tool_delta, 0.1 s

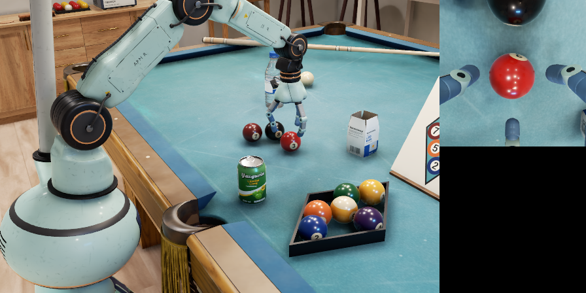R 183 583 1355, 1 100 0, 100 -1 -5, 79, tips 0 -48 147, 41 24 147, -41 23 147. Base. Camera 664, -2 42 91, 100 6 0

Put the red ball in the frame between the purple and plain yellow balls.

R499500501500500500501t500500500i501500500m499500500
